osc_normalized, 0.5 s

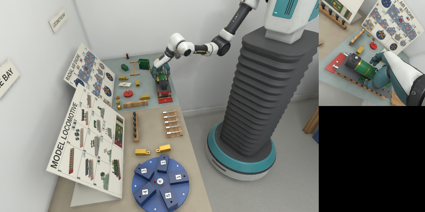R 531 -364 950, -3 0 -100, 86 -51 -3, 57, tips 15 11 125, 24 83 126, 6 82 125, -9 39 64, -21 38 59. Base. Camera 1063 387 1553, -41 -62 -67, -79 60 -8

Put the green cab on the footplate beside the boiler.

[-0.006, -0.007, 0.313, -0.012, 0.011, 0.027, -0.18, 0.000, 0.000, 0.000, 0.000, 0.000, 0.000, 0.000, 0.000, 0.000, -0.006, 0.004, 0.013, 0.000, 0.000, 0.000, 0.000, 0.000, 0.000]
